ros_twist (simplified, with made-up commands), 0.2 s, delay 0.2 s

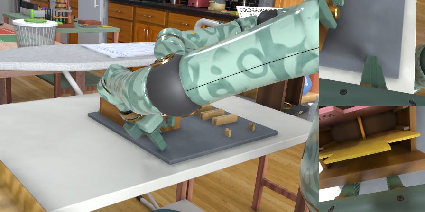R 526 -200 43, 0 1 -100, -43 -90 0, 40. L 483 -93 27, -28 -56 -78, -90 44 0, 0. Base. Camera 110 753 407, 40 -87 -29, -90 -43 7

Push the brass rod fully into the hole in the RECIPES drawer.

right_twist: {linear: {x: -0.076, y: 0.038, z: 0.163}, angular: {x: 0.00, y: 0.00, z: 0.00}}
right_gripper: {position: 0.080}
left_twist: {linear: {x: 0.028, y: 0.050, z: 0.186}, angular: {x: 0.00, y: 0.02, z: 0.00}}
left_gripper: {position: 0.055}
cmd_vel: {linear: {x: 0.000, y: 0.000}, angular: {z: 0.00}}
